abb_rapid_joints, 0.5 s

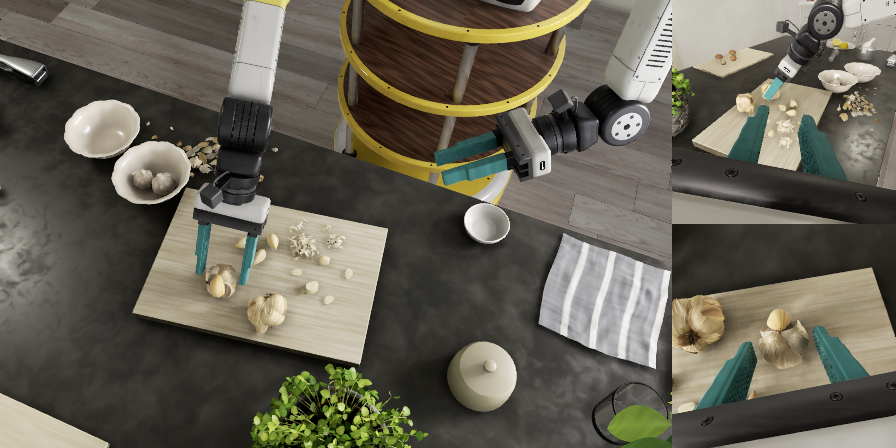R joints -5 84 36 37 119 -39 10, 916 90 57, 53 16 -83, 44 -89 11, 63. L joints 48 38 5 115 86 65 9, 611 308 217, 73 -62 -27, -68 -71 -21, 34. Camera 1150 492 951, -41 -30 -86, -62 79 2
T_ROB_R: MoveAbsJ [-4.7,83.7,36.4,37.2,119.4,-38.7,9.8], vmax, fine, tool0;
T_ROB_R: g_MoveTo 63.1;
T_ROB_L: MoveAbsJ [47.8,37.9,5.3,115.1,85.7,64.6,9.2], vmax, fine, tool0;
T_ROB_L: g_MoveTo 33.9;

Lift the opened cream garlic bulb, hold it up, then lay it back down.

T_ROB_R: MoveAbsJ [-5.7,86.7,37.7,31.9,120.0,-39.6,6.7], vmax, fine, tool0;
